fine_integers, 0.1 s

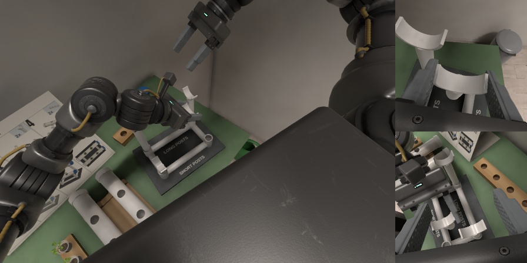R 481 -235 361, 7 73 -68, 99 -11 -1, 78. L 417 -212 211, 11 -75 -65, -99 -15 0, 57. Base. Head -33 59. Camera 108 -38 664, 44 -28 -85, -54 -84 0
48059,-23479,36100,-18399,-16470,-7950,7787,41688,-21155,21138,18550,-15946,8535,5688,0,0,0,-5711,10235

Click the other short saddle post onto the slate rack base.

48065,-23441,36119,-18399,-16470,-7953,7787,38470,-24422,17919,18137,-16291,8341,4688,-2,0,-3,-5711,10235
